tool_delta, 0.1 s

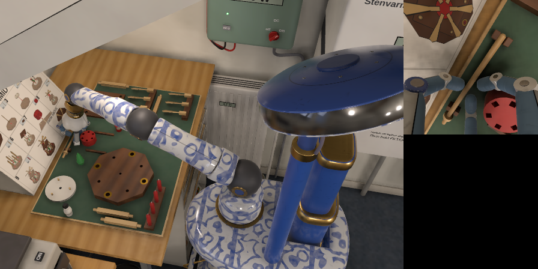R -486 1241 1023, -25 97 5, 95 26 -19, 22, tips 0 -19 133, 16 10 133, -16 10 133. Base. Camera 2062, 0 77 64, 100 0 0

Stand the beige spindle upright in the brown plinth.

R500501504500500500499t500500500i500500500m500499500 B500500500
